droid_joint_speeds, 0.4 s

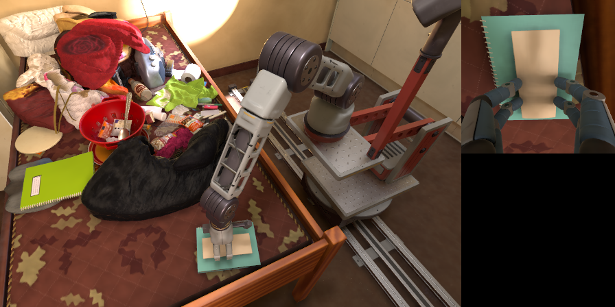R joints -23 50 97 0 32 -49, 859 230 639, 1 0 -100, 30 95 0, 51, tips 18 -33 146, 18 34 147, -18 34 147, -18 -35 146. Torso joints 266. Base. Camera 981 592 1504, -26 -61 -74, -91 40 -1

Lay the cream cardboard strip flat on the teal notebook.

[0.01, 0.04, 0.01, 0.00, -0.04, 0.01, 0.71, 0.000, 0.000, 0.000, 0.000, 0.000, 0.000, 0.000, 0.000, 0.000, 0.000, 0.000, 0.000, 0.000, 0.000, 0.000, 0.000]
